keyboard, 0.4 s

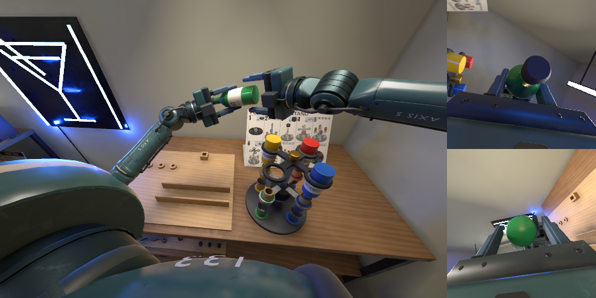R 80 160 435, -58 29 76, 28 95 -15, 78. L 36 178 463, 94 -24 24, -28 -95 16, 51. Base. Head 30 40. Camera 595, 0 64 77, 100 0 0

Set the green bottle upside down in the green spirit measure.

R> x36 L> x9
